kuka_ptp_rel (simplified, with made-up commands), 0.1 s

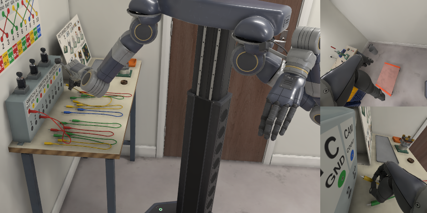R joints 54 40 74 60 -64 -39 74, -1 -746 34, 11 -39 -91, -96 -27 0, 0, tips 16 37 106, 19 52 108, 6 45 63, -10 43 56, -22 42 51. L joints -75 -67 145 130 94 -111 14, 265 366 406, 0 0 -100, -100 0 0, 96, tips 15 12 123, 21 -106 124, 4 -106 125, -13 -107 122, -28 -104 102. Torso joints 701. Base. Camera 1074 550 885, -72 -48 -50, -58 81 5

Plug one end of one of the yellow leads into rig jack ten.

R: PTP_REL {A1 0.67, A2 -0.11, A3 -0.12, A4 -0.43, A5 1.34, A6 0.89, A7 -1.71}
R: GRIP(0.5)
